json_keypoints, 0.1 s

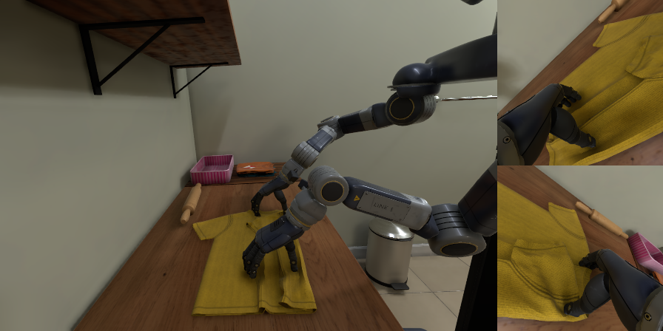R 505 -209 16, 0 0 -100, 97 -23 0, 88, tips 16 -5 124, 20 95 127, 4 102 125, -12 103 122, -28 101 104. L 509 59 17, 0 0 -100, -100 1 0, 84, tips 15 2 125, 21 -95 126, 4 -98 125, -12 -92 122, -28 -94 107. Base. Camera 521 521 394, 7 -96 -27, -100 -6 -5
{"right": {"points": [505.1, -208.5, 136.0, 452.6, -196.0, 15.9, 558.0, -221.2, 16.2], "thumb": [15.7, -4.6, 123.6], "index": [20.5, 95.2, 126.7], "middle": [3.7, 102.2, 124.9], "ring": [-12.2, 102.8, 122.0], "little": [-28.1, 101.5, 103.9]}, "left": {"points": [509.3, 59.4, 137.3, 457.2, 59.6, 17.3, 561.1, 58.9, 17.3], "thumb": [14.6, 2.1, 125.3], "index": [21.1, -95.5, 125.9], "middle": [4.2, -98.0, 125.5], "ring": [-12.2, -92.4, 121.7], "little": [-28.0, -93.6, 107.2]}, "base": [0.0, 0.0, 0.000]}

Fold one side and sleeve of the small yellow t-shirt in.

{"right": {"points": [504.9, -208.8, 137.2, 452.6, -196.4, 17.2, 557.2, -221.1, 17.2], "thumb": [15.0, -4.5, 123.6], "index": [20.5, 94.1, 126.9], "middle": [3.7, 102.4, 124.8], "ring": [-12.2, 103.0, 122.0], "little": [-28.1, 101.7, 104.2]}, "left": {"points": [508.8, 59.2, 138.8, 456.8, 59.4, 18.7, 560.9, 58.7, 18.8], "thumb": [14.7, 2.6, 125.2], "index": [21.0, -94.6, 125.8], "middle": [4.2, -98.3, 125.5], "ring": [-12.3, -92.8, 121.7], "little": [-28.0, -94.5, 107.3]}, "base": [-0.2, 0.0, 0.000]}
